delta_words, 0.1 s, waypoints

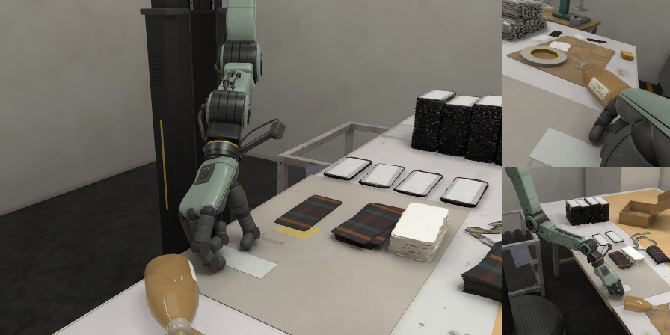R -28 381 642, 30 93 -22, -57 -1 -82, 30, tips 22 22 130, 22 91 132, 8 53 87, -14 48 78. Camera 380, 0 33 94, 100 0 0

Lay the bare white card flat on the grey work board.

R right 1 up 11 open 1t500500500i500500500m500500500r500500500
